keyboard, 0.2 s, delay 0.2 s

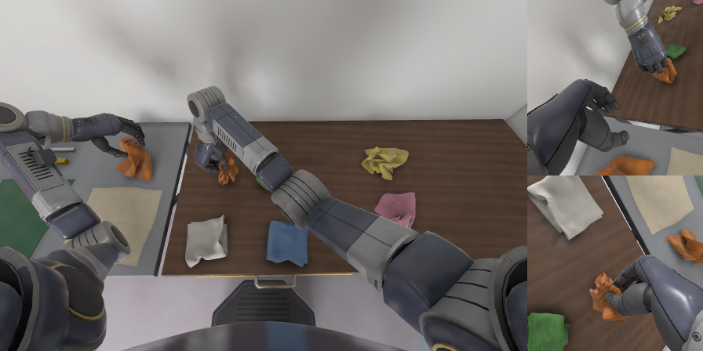R -128 565 394, 43 88 20, -82 47 -33, 2, tips 19 42 124, 17 60 126, 4 58 125, -13 53 122, -28 55 110. L -370 469 391, 19 97 15, -75 25 -61, 40, tips 15 -19 125, 21 -74 126, 4 -75 125, -12 -75 122, -28 -77 109. Base. Head 0 57. Camera 1471, 0 84 54, 100 0 0

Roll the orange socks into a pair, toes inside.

R> d1 w8 i2 q5 l3 x2 L> x1
